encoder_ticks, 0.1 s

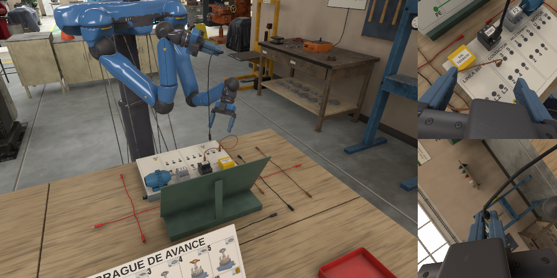R joints -24 44 134 20 -109 109, 525 64 593, 66 66 -35, -48 1 -88, 11. L joints 1 12 113 39 -109 -57, 512 91 217, 17 -59 -79, -96 -27 0, 94. Torso joints 786. Base. Camera 1287 -768 846, -60 61 -51, 72 69 -2
1773,2552,3576,2280,803,3291,11,2060,2187,3328,2492,812,1394,94,786,0,0,2048

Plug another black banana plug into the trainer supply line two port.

1775,2551,3577,2281,803,3291,0,2020,2191,3326,2472,835,1416,54,786,0,0,2048
